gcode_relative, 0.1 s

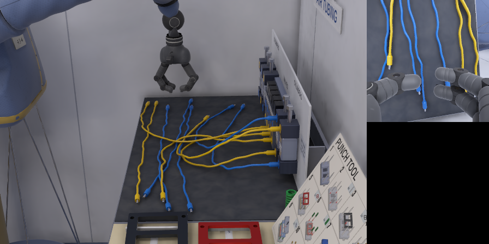R 651 124 108, 1 3 -100, -96 27 0, 20, tips 0 -22 158, 15 20 160, -15 21 160. Base. Camera 773 -1792 821, -5 91 -40, 100 4 -3

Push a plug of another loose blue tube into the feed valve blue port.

G91 G1 X3.4 Y20.8 Z-6.0 A0.1 B-0.5 C2.5 S20.1
